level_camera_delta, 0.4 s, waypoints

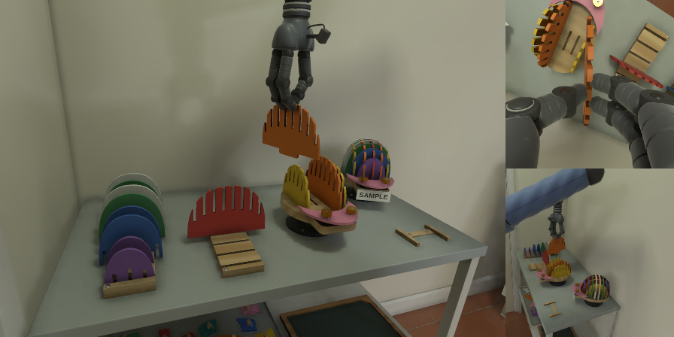R 93 76 740, 2 100 3, -74 3 -68, 0, tips 0 -13 176, 15 10 178, -15 10 177. Camera 1216, 2 32 95, 100 -5 0

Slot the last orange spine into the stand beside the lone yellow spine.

R544572510502542495500t500521489i500483492m500483492
